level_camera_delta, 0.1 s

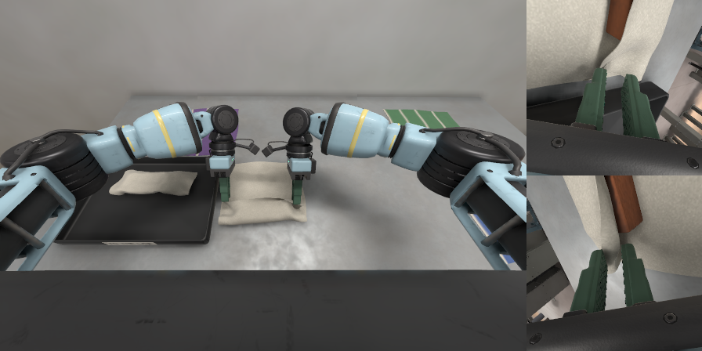R 94 465 247, 0 79 -62, 3 62 79, 16. L -108 465 255, 0 79 -61, 2 -61 -79, 16. Base. Head 0 55. Camera 1310, 0 82 57, 100 0 0

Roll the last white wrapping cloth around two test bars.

R501498510507500500500 L501498509507500500500 B500500500 E500500
